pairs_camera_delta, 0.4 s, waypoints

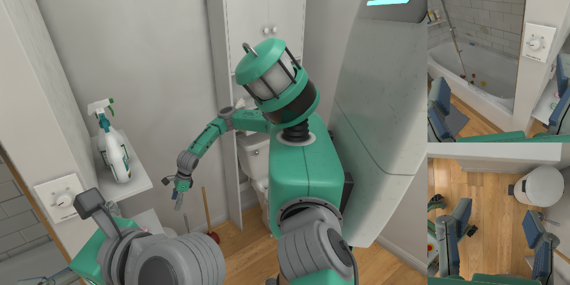R -172 271 1058, -29 90 31, -33 -40 85, 65. L -222 144 350, -87 4 49, 36 -62 70, 116. Base. Camera 1602, -11 -88 -46

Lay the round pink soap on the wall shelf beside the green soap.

done
